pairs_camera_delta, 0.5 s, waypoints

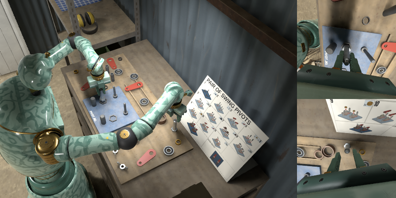R 132 89 1387, 10 58 81, 72 52 -46, 38. L -258 -37 1527, 1 66 75, 92 -30 25, 19. Base. Camera 1233, -1 -66 -75

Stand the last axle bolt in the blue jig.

R: position x=+0 y=+32 z=+36 | L: position x=+1 y=+12 z=+13 rotation rx=+0.5 ry=-0.4 rz=-0.3 grip=-19 | base forward=+0 left=+0 turn_left=+0.0
